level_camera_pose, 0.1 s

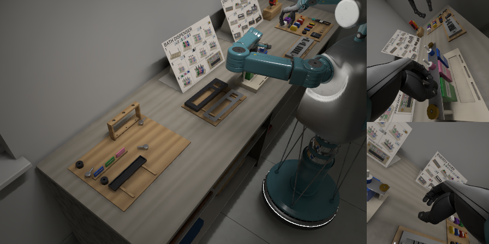R 612 896 1685, 0 100 0, -65 1 76, 28, tips 15 25 124, 24 68 126, 7 68 125. L 385 980 1455, 0 100 -1, -19 -1 -98, 24, tips 16 -28 124, 24 -67 125, 6 -68 125. Base. Camera 1139, 0 72 70, 100 -1 0
R653724671500600500435501576028t500500500i500500500m500500500 L596745614500600499481499402024t500500500i500500500m500500500 B500500500

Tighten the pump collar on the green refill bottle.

L596745614500600500447500415009t501474490i498512497m499514494
